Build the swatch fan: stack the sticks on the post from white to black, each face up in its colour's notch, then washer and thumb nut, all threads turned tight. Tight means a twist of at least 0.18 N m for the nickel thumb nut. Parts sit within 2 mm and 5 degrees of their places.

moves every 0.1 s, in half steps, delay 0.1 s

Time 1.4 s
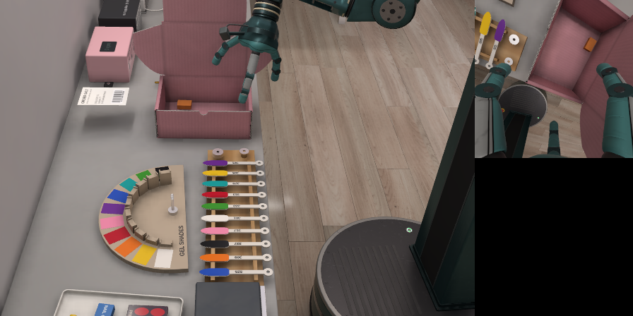C539 R512689553476597502508500600148t500416653i573542653m427542653e590638549

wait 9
R501498498
R509494489499508504500t500506500i495497500m505497500
R521486479496518507500t500512500i490494500m510494500
R545464460488538511500t500511500i490494500m510494500
R569442449481556513500t500509500i491495500m509495500
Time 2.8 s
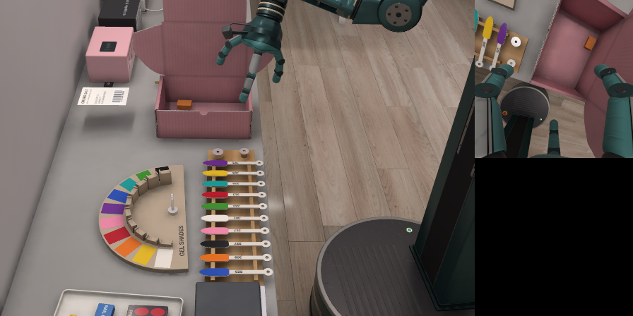C539 R514687551473596502514501599139t500422653i567539653m433539653e595640547

R583432463478566510500t500506500i491495500m509495500
R586432487478570507500t500505500i491495500m509495500
R584448520479570506500t500505500i491495500m509495500
R577470543483564504500t500507500i491495500m509495500
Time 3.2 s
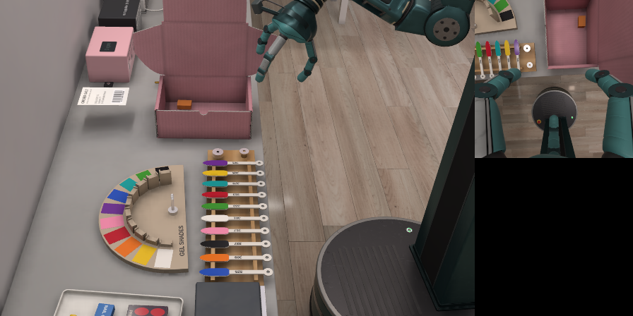C539 R530674543467594502557518580114t500433653i556532653m444532653e619644539

R554488542489546501500t500508500i491495500m509495500
R532498528494526500500t500508500i490494500m510494500
R512500513499512502500t500508500i490494500m510494500
Rt500508500i490494500m510494500
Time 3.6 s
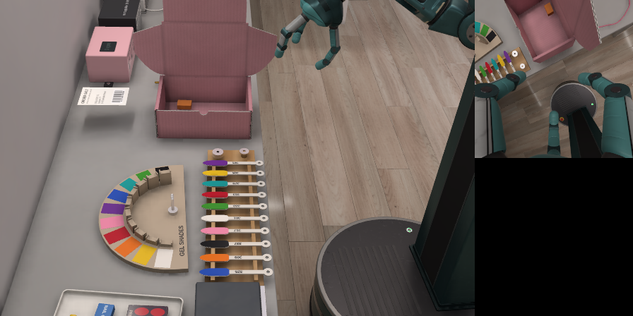C539 R543669551466594505580526554091t500441653i545526653m455526653e633642533

Rt500508500i489494500m511494500
Rt500509500i489494500m511494500
Rt500512500i489494500m511494500
Rt500512500i489493500m511493500 B500500502
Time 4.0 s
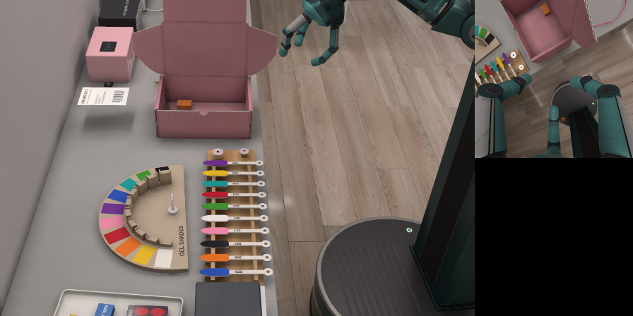C539 R543669552466594506581526552065t500452653i532519653m468519653e634642533

Rt500513499i489493499m511493499 B500500511
Rt500513499i494497499m506497499 B500500524
Rt500513500i495497500m505497500 B500500537
R501500498t500512500i497498500m503498500 B500500547
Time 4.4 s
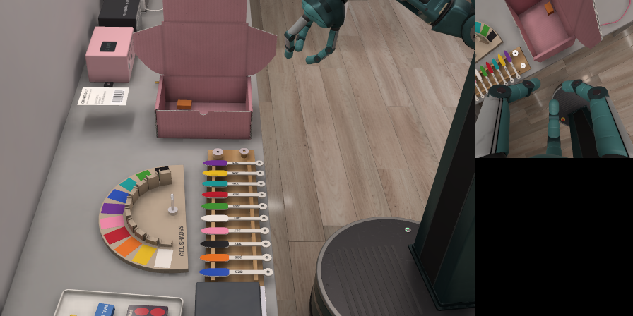C539 R543669549466594504579526555036t500468652i520512652m480512652e634642532

Rt500502499i494497498m506497498 B500500557
R500500497t500511495i482489491m518489491 B500500565
Rt500501500i499500500m501500500 B500500571
Rt500510497i492495496m508495496 B500500574
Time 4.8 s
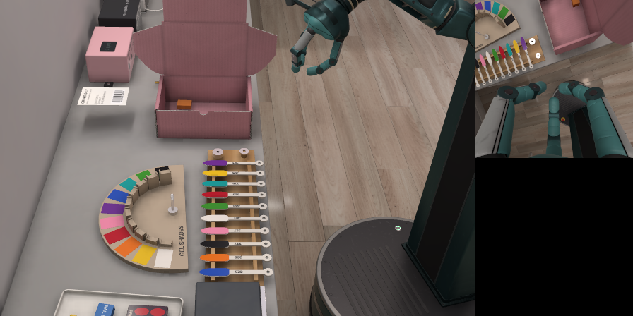C539 R543669532466594499569526568017t500478651i513507650m487507650e636642532

Rt500496502i509505504m491505504 B500500575
Rt500498502 B500500574
B500500570
B500500565
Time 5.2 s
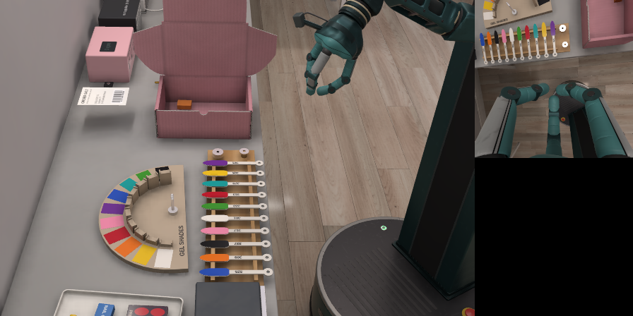C539 R548669511467594491552526581017t500481651i514508651m486508651e638642532

B500500557
B500500547
B500500536
R500500503 B500500525
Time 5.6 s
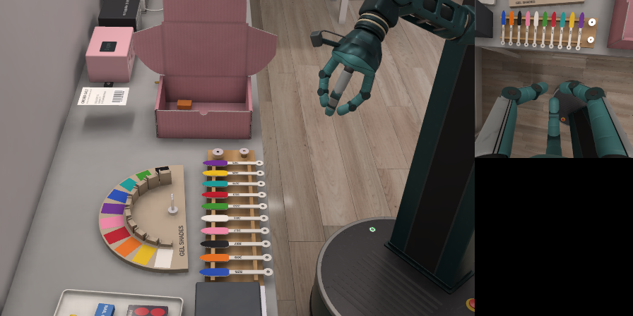C539 R554669495469594485537526589022t500480653i517510652m483510652e640642532

B500500512
R499500502 B504500501
B514500494
B528500490
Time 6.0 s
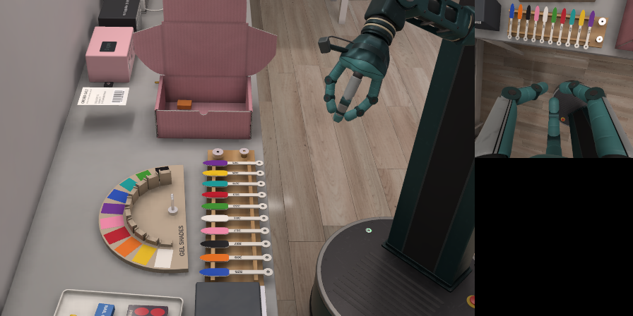C539 R557669492469594484532526591023t500480653i517510652m483510652e640642532

B540499487
B549499484
B556499483
B561499482
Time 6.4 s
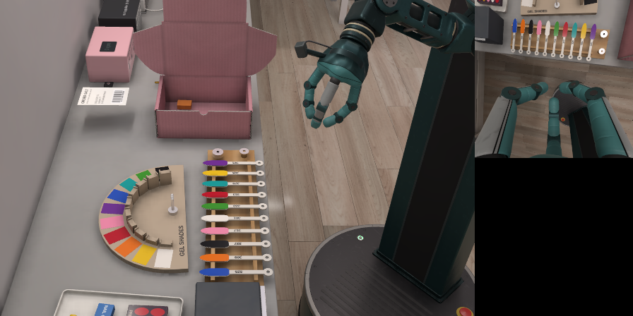C539 R543669484469594485536526590023t500480653i517510652m483510652e628642521

B562499480
B561499480
B556499482
B549499484
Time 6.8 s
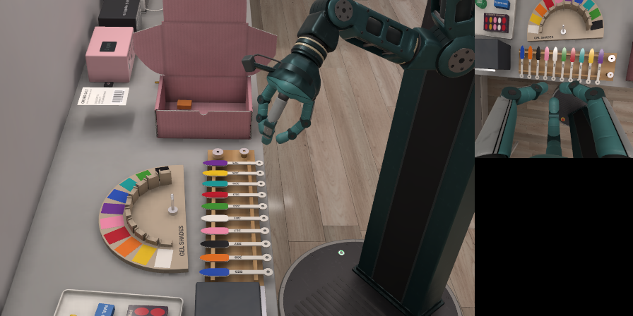C539 R519670472468594487541526587023t500480653i517510652m483510652e606642504

B540499488
B529500492
B516500496
hold
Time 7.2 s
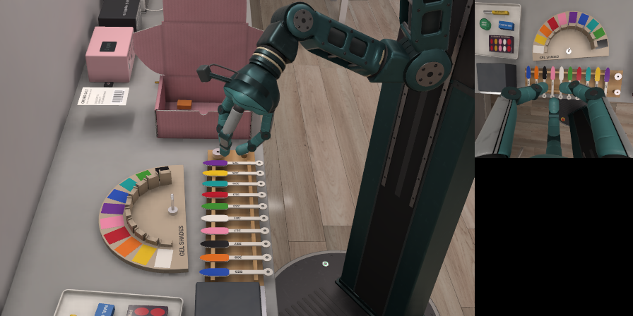C539 R502670464468594488544526586023t500480653i517510652m483510652e591642493

hold
hold
hold
hold
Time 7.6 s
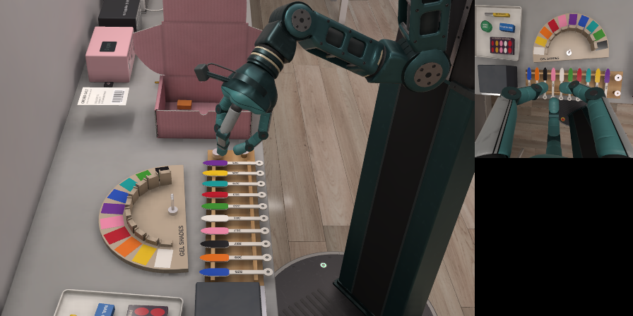C539 R502669465467594488545526586023t500480653i517510652m483510652e590642493

hold
hold
hold
R504504501500504497500
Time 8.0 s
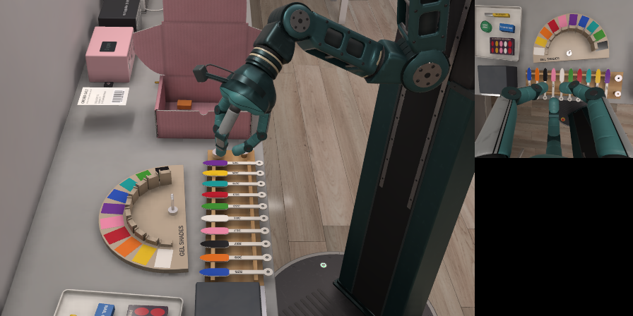C539 R501670464468594488545526586023t500480653i517510652m483510652e590642493

R504512501500510494500
R506534502498518487500
R509560502497528482500
R511588502497534479500
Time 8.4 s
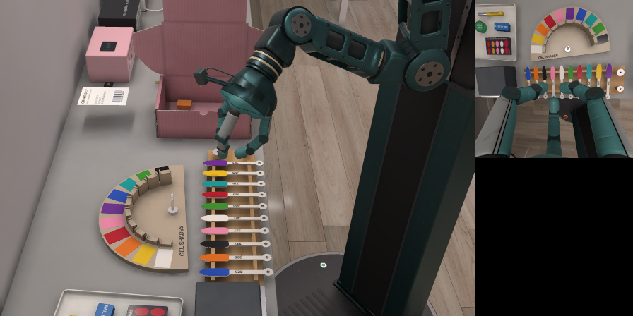C539 R502673465472595490552524582023t500480653i517510652m483510652e590642493

R513608503500538479500
R514618505501538477500
R511614502503536476500
R507594501506528478500
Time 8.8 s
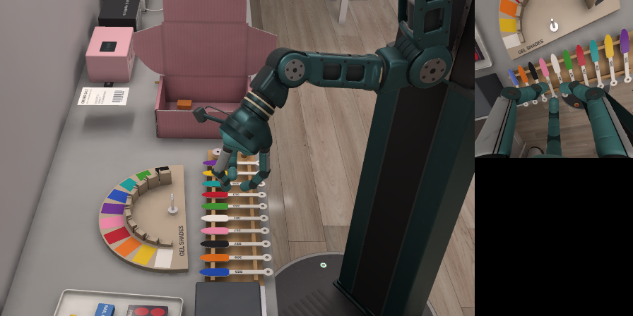C539 R506696466487599495576514564023t500480653i517510652m483510652e591642495

R504570501507520482500
R503542500504510490500
R502518501
R502506501500500500500
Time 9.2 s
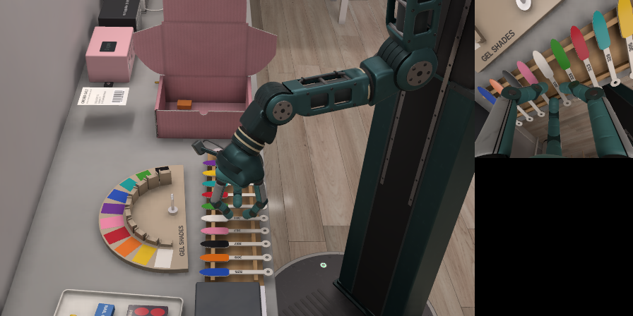C539 R507712466500600500586500551023t500480653i517510652m483510652e585643495

hold
hold
R500506500
R500516500
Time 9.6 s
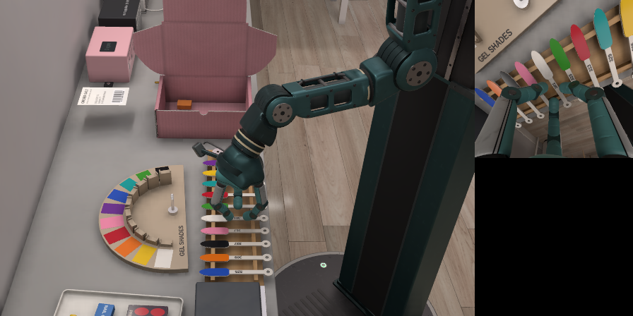C539 R507713466500600500586500551023t500480653i517510652m483510652e584643495

R500520500
R500518500
R500514500
R500508500
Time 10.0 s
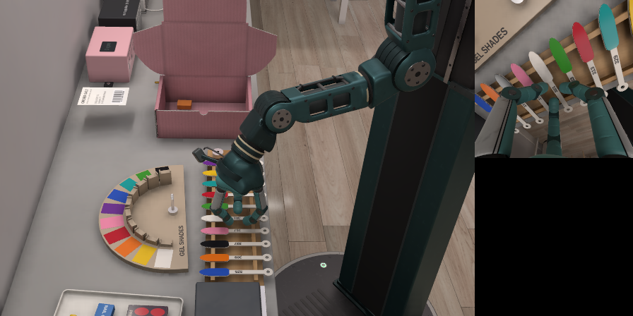C539 R507717466500600500586500551023t500480653i517510652m483510652e584643495

R500504500
hold
hold
Rt500503500i498499500m502499500
Rt500505500i496498500m504498500
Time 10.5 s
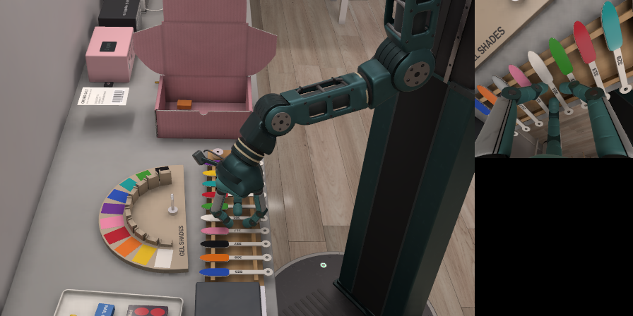C539 R507718466500600500586500551022t500480653i517510652m483510652e583643494

R498492499t500505500
R497482500499498504500t500505500i496498500m504498500
R493460499496488510500t500505500i499499500m504498500
R484440497494476519500t500505500i501500500m504498500
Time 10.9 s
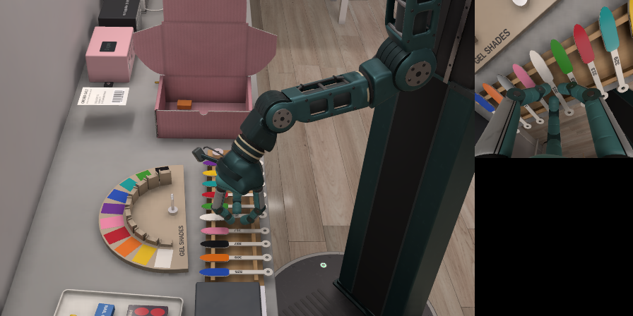C539 R507715466497600499585503552013t500486653i514508653m487508652e584643495

R470438495496456526500t500505500m504498500
R456446493501440530500t500505500m504498500
R444464491505430528500t500505500m504498500
R438484489510426525500t500504500m504497500
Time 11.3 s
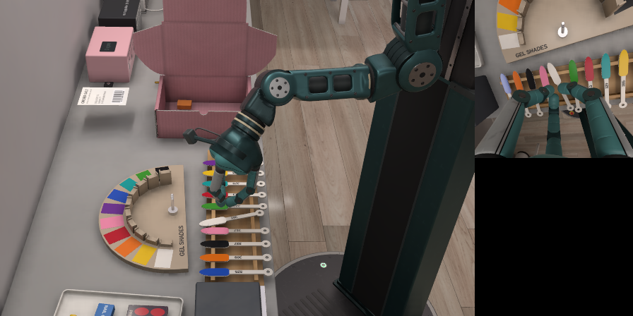C539 R499702465479598493559518579006t500492653i515508653m491505653e587642494

R437496487515424516500t500501500i499500500
R437498487520422504500t500505498i494497498m506497497
R437500487522424493500t500505497
R438502489523426483500t500506497i495497498
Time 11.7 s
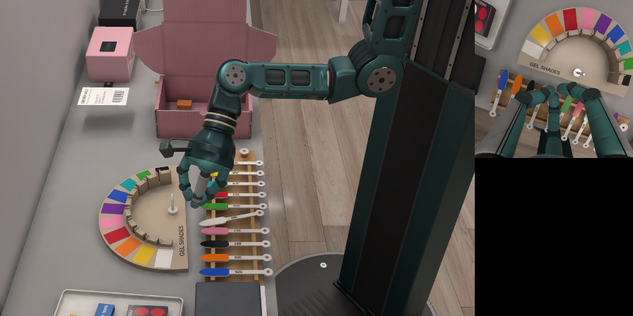C539 R485701462476597491504510599002t500494653i512507652m493504653e569644491

R445504490521434476500
R455506490517448475500
R471506493510468479500t500504498
R489508498506484484500
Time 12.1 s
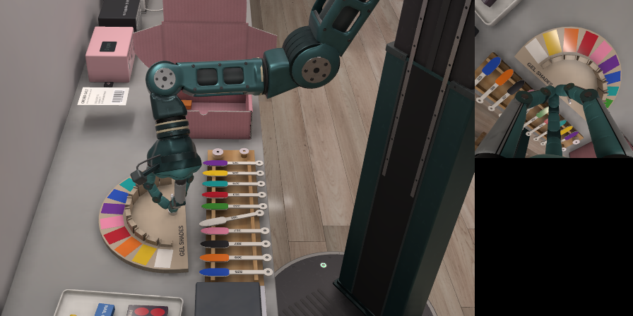C539 R474703460494600498461499592000t500494653i510506651m493504653e538636487

R499510502
R500508500501498498500
R500506500m504498497
R500506500
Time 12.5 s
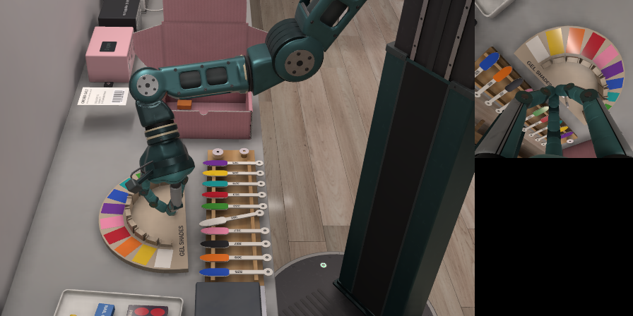C539 R474704460500600500456500590000t500494653i510506651m493504653e530632485

Rt500503497
Rt500503498
Rt500503498
hold
Rt500503498m503498498
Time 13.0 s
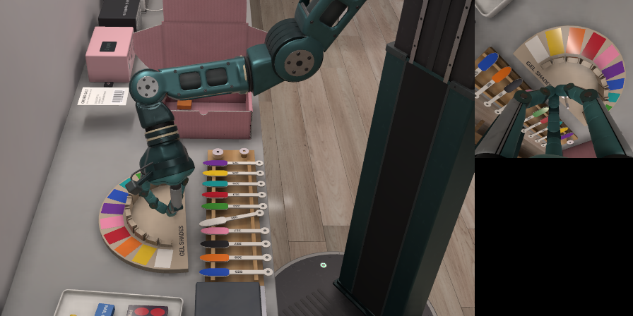C539 R474705460500600500456500590001t500494652i509505651m492504652e530632485

R504496501498504506500t500498499i501501500m500500499
R511490502494512513500t500490500i505503501m493504500
R530486508490530521500t500486501i507504502m489506501
R548484512486546525500t500488501m490506501
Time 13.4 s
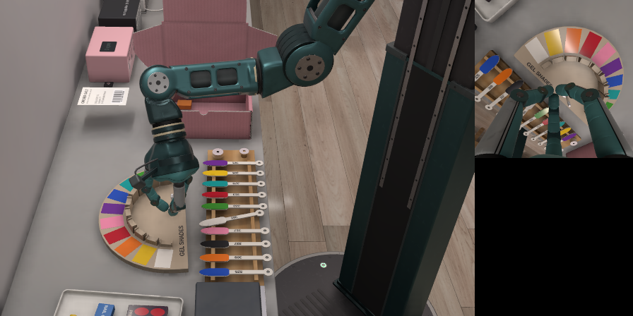C539 R475704460493600497463500593009t500488652i512507651m489506652e535635486

R563488513482560524500t500494500i504502501
R566494513479568518500m498501500
R568500514479570506500
R565504514484570494500
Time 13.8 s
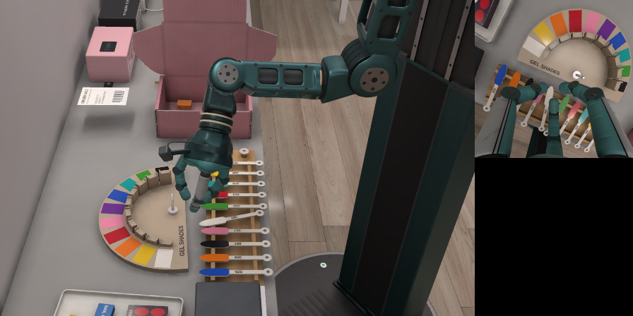C539 R488701463476597491508511599024t500479652i517510653m482511653e565643490

R560516513489570482500t500501500
R559530512495566472500m501499500
R550544509501556469500
R537548506505544473500
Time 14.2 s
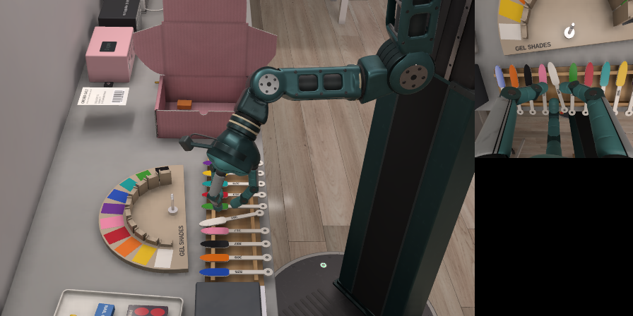C539 R502706466487599495557511582023t500480652i517510653m482510653e583643492

R520538504504526480500
R507522501503510487500
hold
hold
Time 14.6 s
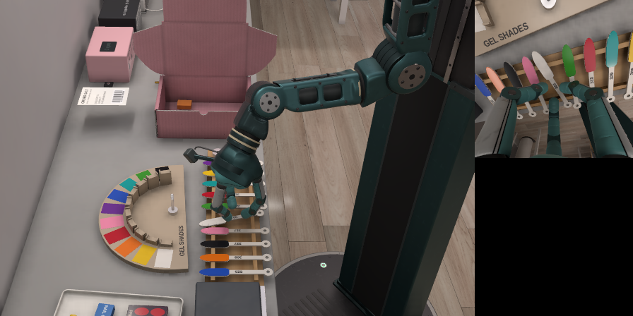C539 R506713467500600499570500571023t500480652i517510653m483510653e582643493

hold
R502508501
R502516501
R500518500
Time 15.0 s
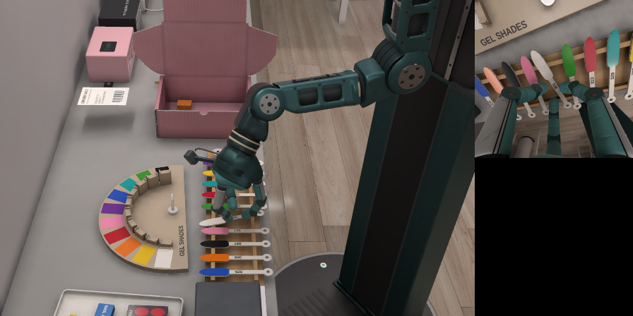C539 R506714467500600500570500571023t500480652i517510653m483510653e581643493

R498518499
R498514499
R500510500
hold
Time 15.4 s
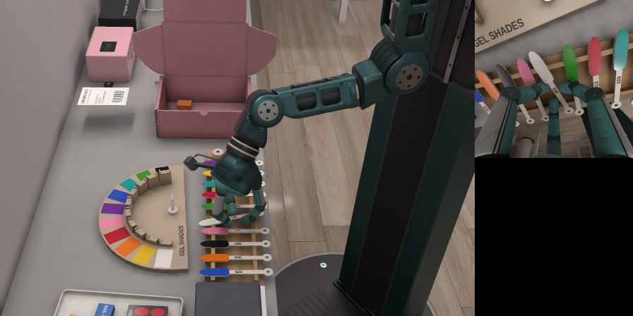C539 R506718467500600500570500571023t500480652i517510653m483510653e581643493

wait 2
Rt500504500i495497500m505497500
hold
Rt500505500i495497500m505497500
Rt500505500m505497499
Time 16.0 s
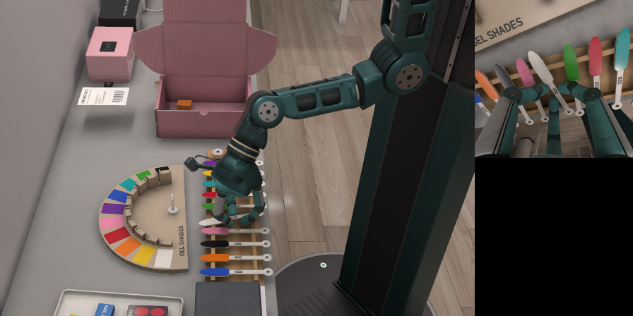C539 R506718467500600500570500571016t500483652i514508653m486508653e581643493

Rt500505500i499500499m501500499
Rt500505500
Rt500506500
Rt500502499i494497498m504498499
